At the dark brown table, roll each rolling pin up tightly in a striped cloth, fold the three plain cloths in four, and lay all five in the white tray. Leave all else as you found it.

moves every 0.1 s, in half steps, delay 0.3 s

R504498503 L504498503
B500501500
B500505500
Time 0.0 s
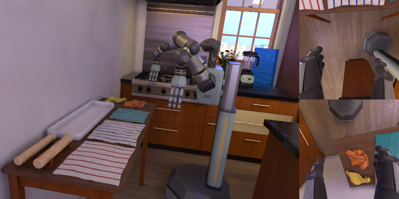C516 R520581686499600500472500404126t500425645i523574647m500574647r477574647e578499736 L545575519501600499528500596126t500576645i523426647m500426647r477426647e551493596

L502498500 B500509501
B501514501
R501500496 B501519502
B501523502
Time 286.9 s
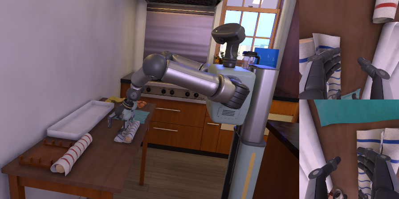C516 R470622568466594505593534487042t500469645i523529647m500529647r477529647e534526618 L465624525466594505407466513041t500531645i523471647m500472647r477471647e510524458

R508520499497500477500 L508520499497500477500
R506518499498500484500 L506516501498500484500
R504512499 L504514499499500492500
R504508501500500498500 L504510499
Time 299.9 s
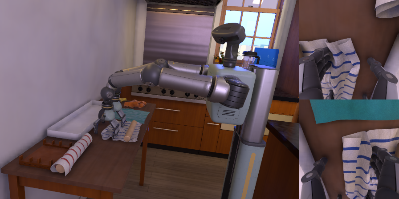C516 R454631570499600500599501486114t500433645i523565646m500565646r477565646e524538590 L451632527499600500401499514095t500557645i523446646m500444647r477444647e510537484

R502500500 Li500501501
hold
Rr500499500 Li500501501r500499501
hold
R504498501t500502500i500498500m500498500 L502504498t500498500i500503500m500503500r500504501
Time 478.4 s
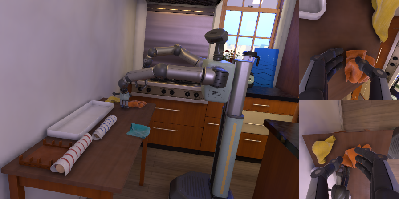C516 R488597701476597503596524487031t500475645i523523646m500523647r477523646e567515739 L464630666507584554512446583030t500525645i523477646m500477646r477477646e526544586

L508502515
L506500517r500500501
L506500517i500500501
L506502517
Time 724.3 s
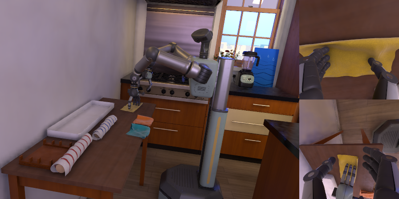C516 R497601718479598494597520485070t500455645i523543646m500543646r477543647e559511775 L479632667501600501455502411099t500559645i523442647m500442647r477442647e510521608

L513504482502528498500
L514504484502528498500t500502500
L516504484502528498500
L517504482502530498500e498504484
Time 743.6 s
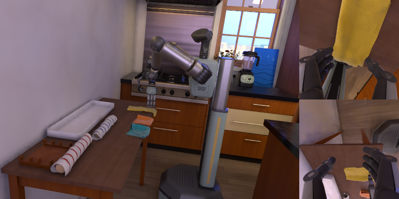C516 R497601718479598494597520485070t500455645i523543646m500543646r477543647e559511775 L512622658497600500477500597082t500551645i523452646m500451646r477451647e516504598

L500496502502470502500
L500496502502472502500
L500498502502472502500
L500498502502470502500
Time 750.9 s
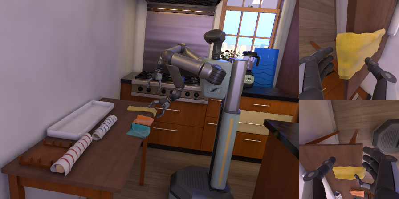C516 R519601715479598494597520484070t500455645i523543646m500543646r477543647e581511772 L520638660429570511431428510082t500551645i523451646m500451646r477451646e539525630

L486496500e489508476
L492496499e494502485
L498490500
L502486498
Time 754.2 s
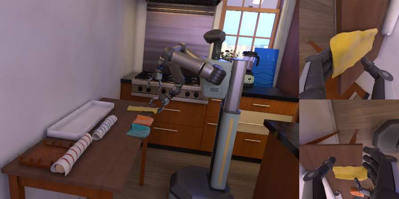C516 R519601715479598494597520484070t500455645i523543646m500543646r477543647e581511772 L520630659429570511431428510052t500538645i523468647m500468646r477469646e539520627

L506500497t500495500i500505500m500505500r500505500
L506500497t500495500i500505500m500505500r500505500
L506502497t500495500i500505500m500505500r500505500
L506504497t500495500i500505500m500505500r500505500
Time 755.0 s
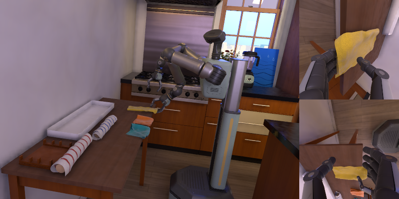C516 R519601715479598494597520484070t500455645i523543646m500543646r477543647e581511772 L522632659429570511431428510030t500528645i523479647m500480646r477480646e539521629

L506502497t500494500i500505500m500505500r500505500
L506504497t500495500i500505500m500505500r500505500
L506504497t500495500i500505500m500505500r500505500
L506502497t500494500i500505500m500505500r500505500
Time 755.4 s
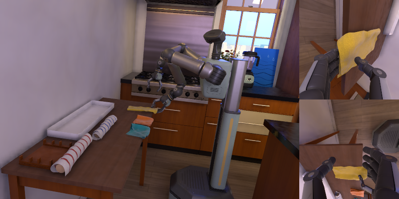C516 R519601715479598494597520484070t500455645i523543646m500543646r477543647e581511772 L523633659429570511431428510019t500522645i523485647m500485647r477486646e539522630

L506502499t500495500i500505500m500505500r500505500
Lt500495500i500505500m500505500r500505500
Lt500494500i500505500m500505500r500505500
Li500505500m500505500r500505500
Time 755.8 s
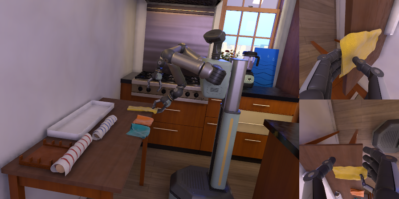C516 R519601715479598494597520484070t500455645i523543646m500543646r477543647e581511772 L524634659429570511431428510007t500516645i523490647m500491647r477491647e540523631

Lt500494500i500506500m500505500r500505500
Lt500494500i500506500m500506500r500505500
Lt500493499
Lt500495498i500502499m500505498r500502499
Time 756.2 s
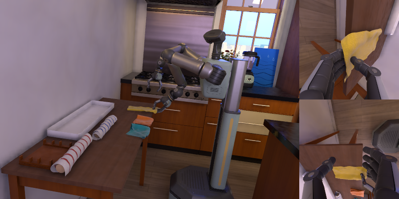C516 R519601715479598494597520484070t500455645i523543646m500543646r477543647e581511772 L524634659429570511431428510000t500512646i523496647m500494648r477497647e540523632

Lt500490496i500505498m500508496r500504498
hold
hold
hold
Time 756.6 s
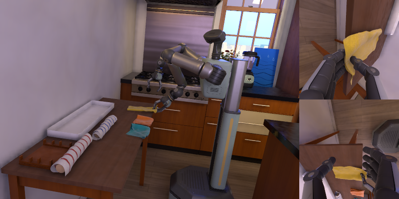C516 R519601715479598494597520484070t500455645i523543646m500543646r477543647e581511772 L525634659429570511431428510000t500511646i523499647m500494649r477500647e540523632

hold
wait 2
L496490497500500500500
L494482497500498498500
L490478497501498496500
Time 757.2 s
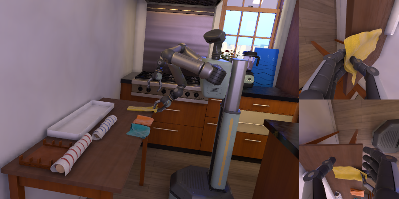C516 R519601715479598494597520484070t500455645i523543646m500543646r477543647e581511772 L525634659429570511431428510000t500510646i523499647m500493649r477502645e540523632

L488480498501498494500t500491496
L486480498501498492500t500490496i500502499m500510497
L486478498501500492500t500489495m500511496r500502499
L484474500501500490500i500502499e495470447
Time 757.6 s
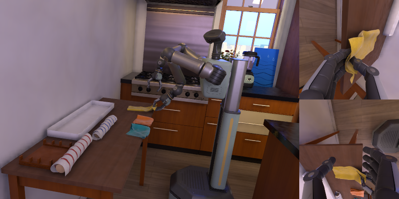C516 R519601715479598494597520484070t500455645i523543646m500543646r477543647e581511772 L522630659431572509429430509000t500510646i523502646m500493649r477502645e538519626

L480472499500498488500t500488494i500502499m500512495r500502499
L476472499500498486500r500502499
L472474500500498486500t500487494i500502499m500513495
L468474500500498484500
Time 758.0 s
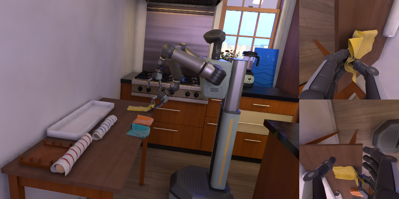C516 R519601715479598494597520484070t500455645i523543646m500543646r477543647e581511772 L518625659437577509423436508000t500509646i523504645m500492649r477504645e537513615

L468474500498498482500
L470478498498500482500
L472480500500500484500
L472480498500498484500
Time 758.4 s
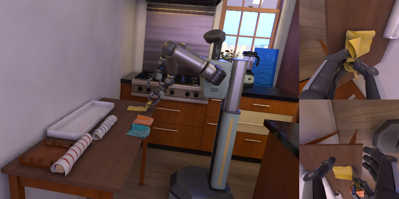C516 R519601715479598494597520484070t500455645i523543646m500543646r477543647e582511772 L512620659447584507416446507000t500508645i523505644m500492649r477505644e536509602

L470482498498498482500
L470486500498498482500
L472490500498498482500
L472496498498496484500
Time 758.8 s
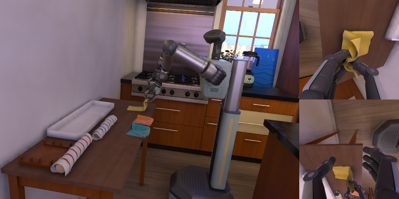C516 R519601715479598494597520484070t500455645i523543646m500543646r477543647e582511772 L505616659459591506409458507000t500508645i523505644m500492649r477505644e536508594

L472500498498496484500
L474502499498498484500
L474504499500498486500e496510516
L476506501500498488500
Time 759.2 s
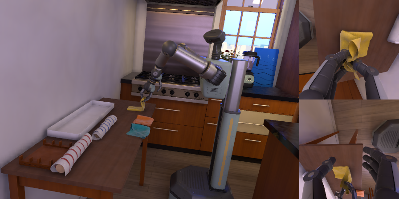C516 R519601715479598494597520484070t500455645i523543646m500543646r477543647e582511772 L499615660471596504404471505000t500508645i523505644m500492649r477505644e535510594

L476506501498498488500
L476508499498498486500
L476510499498500488500
L478514499500500488500
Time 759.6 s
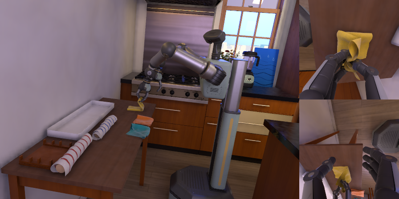C516 R519601715479598494597520484070t500455645i523543646m500543646r477543647e582511772 L493617660482598502402482504000t500508645i523505644m500492650r477505644e534512597

L480516497500500488500
L480516497497500490500
L482514500497500490500
L486516500499500490500
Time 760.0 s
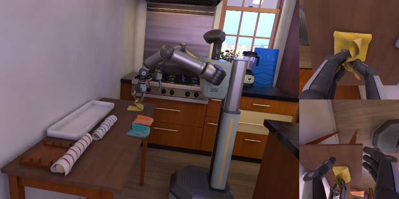C516 R519601715479598494597520484070t500455645i523543646m500543646r477543647e582511772 L488620660492600501400492504000t500508645i523505644m500492650r477505644e533517602

L486514498499500492500
L488512496499500492500
L488510496499500492500
L490512499499500494500e498532530
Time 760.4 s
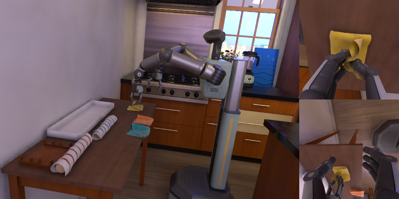C516 R519601715479598494597520484070t500455645i523543646m500543646r477543647e582511772 L484624661500600500400500504000t500508645i523505644m500492650r477505644e532522608

L492512499499500494500e498536530
L494512497499500494500e500534530
L494510497499500494500e502528531
hold
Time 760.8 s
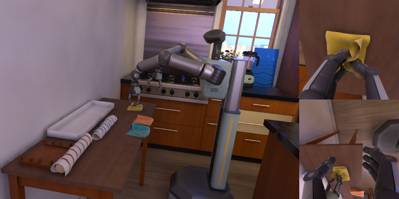C516 R519601715479598494597520484070t500455645i523543646m500543646r477543647e582511772 L482626661506600499400506504000t500508645i523505644m500492650r477505644e532527614

hold
hold
hold
Lt500489495i500499500
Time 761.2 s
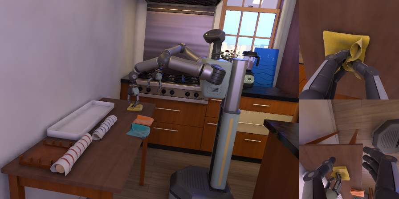C516 R519601715479598494597520484070t500455645i523543646m500543646r477543647e582511772 L481628661509600499400509504000t500508645i523505644m500492650r477505644e532530617

L502500498t500498497i500491502m500505496r500491502
Lt500514500i500476503m500488498r500479503
Lt500525499i500466502m500484497r500467502
Lt500526500m500477498r500474501
Lt500518500i500481500m500483499r500481500
Lt500509500r500490500
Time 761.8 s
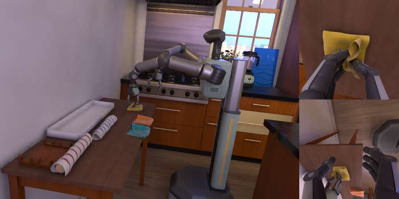C516 R519601715479598494597520484070t500455645i523543646m500543646r477543647e582511772 L481628661508600498400508504006t500512645i523492646m500488648r477493646e532530617

Lt500503500
Lr500497500
hold
hold
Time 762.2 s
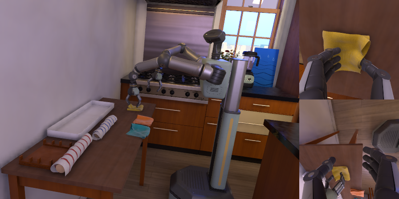C516 R519601715479598494597520484070t500455645i523543646m500543646r477543647e582511772 L481628661508600498400508504047t500533645i523469647m500469646r477470647e532530617

L503500496
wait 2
L502498498
hold
L500498498
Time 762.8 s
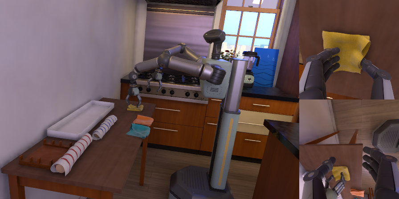C516 R519601715479598494597520484070t500455645i523543646m500543646r477543647e582511772 L480628661508600498400508504048t500533645i523468647m500468646r477468647e532530617

L500496498
hold
L501494496
L501494496
L500494498
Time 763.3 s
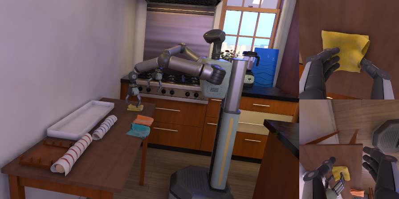C516 R519601715479598494597520484070t500455645i523543646m500543646r477543647e582511772 L480628661508600498400508504048t500533645i523468647m500468646r477468647e532531618

L500494498
L498492498
L499492496
L499490496
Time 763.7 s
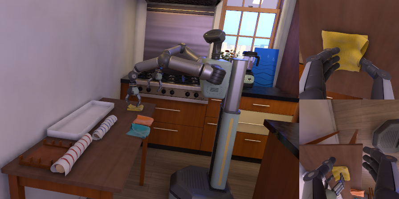C516 R519601715479598494597520484070t500455645i523543646m500543646r477543647e582511772 L480627661508600499400508504048t500533645i523468647m500468646r477468647e533530618

L498490498
L498490498
L498490498
L496490497
